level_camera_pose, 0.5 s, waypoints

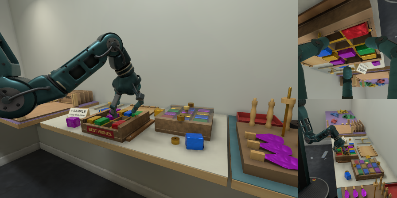R -111 148 528, -28 89 37, -96 -24 -16, 72, tips 0 -45 152, 38 22 152, -39 22 153. Base. Camera 261, -1 21 98, 100 4 0
R472537382472589537404476484072t500500500i500500500m500500500 B500500500

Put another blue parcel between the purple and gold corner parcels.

R513537365499586550411477538073i500501500
